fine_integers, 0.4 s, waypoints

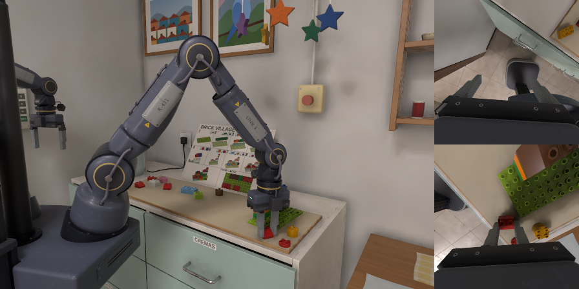R 206 -580 27, 0 0 -100, 56 -83 0, 31. L 358 259 213, 0 0 -100, 0 -100 0, 110. Base. Camera -544 -595 400, 96 21 -17, 21 -98 0
20576,-58020,2746,-29968,-9263,7,3092,35798,25899,21263,-31402,1,31,11000,0,0,0

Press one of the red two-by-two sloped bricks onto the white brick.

21237,-58162,4140,-30180,-8591,24,44,35777,25919,21266,-31410,0,15,11000,2,2,1
